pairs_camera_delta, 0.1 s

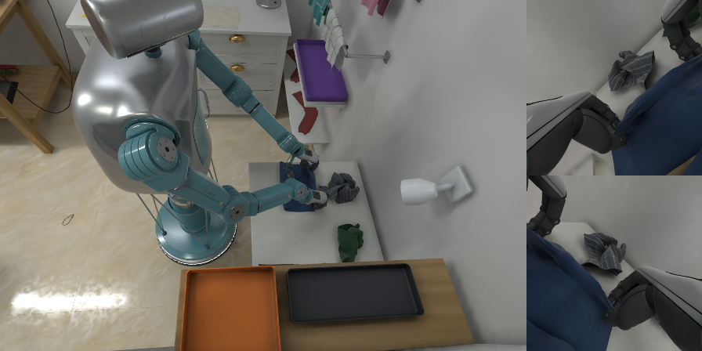R 223 128 1180, 2 50 86, 100 -7 1, 8, tips 15 32 125, 21 57 126, 4 54 126. L 210 -33 1274, 3 50 86, -100 7 -1, 11, tips 15 -33 125, 21 -60 125, 4 -57 125. Base. Camera 1079, 8 -51 -86

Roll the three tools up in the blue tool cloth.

R: position x=-1 y=+2 z=+1 rotation rx=-0.1 ry=+0.0 rz=+0.0 grip=-8 thumb thumb_x=+0 thumb_y=+6 thumb_z=+0 index index_x=+0 index_y=-6 index_z=+0 middle middle_x=+0 middle_y=-6 middle_z=+0 | L: position x=+0 y=+0 z=+2 rotation rx=+0.1 ry=+0.0 rz=+0.0 grip=-10 thumb thumb_x=+1 thumb_y=-6 thumb_z=+0 index index_x=+0 index_y=+5 index_z=+0 middle middle_x=+0 middle_y=+5 middle_z=+0 | base forward=+0 left=+0 turn_left=+0.0
